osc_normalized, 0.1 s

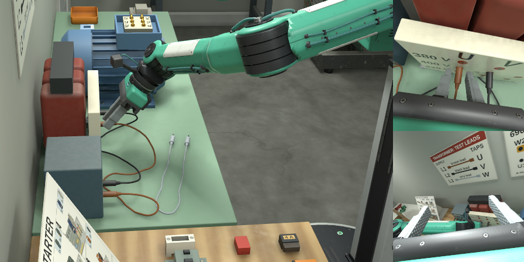R 506 -177 545, 83 51 -22, 44 -85 -31, 110. L 730 -1 90, 63 -5 -78, -8 -100 0, 26. Camera 876 1427 871, -22 -84 -49, -97 22 5

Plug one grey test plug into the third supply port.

[0.000, 0.000, 0.000, 0.000, 0.000, 0.000, -1.00, -0.048, 0.002, 0.061, 0.000, 0.000, 0.000, 0.52]
